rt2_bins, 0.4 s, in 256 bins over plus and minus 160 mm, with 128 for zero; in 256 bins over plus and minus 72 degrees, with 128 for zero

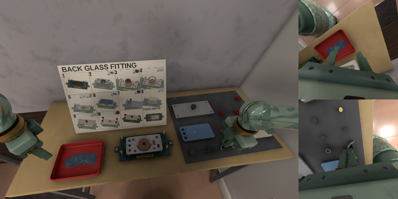R 331 -355 24, 0 1 -100, -100 -2 0, 6. L 346 317 128, -1 0 -100, 71 71 -1, 56. Base. Head -7 49. Camera 153 -9 547, 66 -8 -75, -12 -99 0

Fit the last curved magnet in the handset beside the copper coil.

0 128 162 176 128 128 176 240 128 128 128 128 128 128 124 128 128 128 128 128
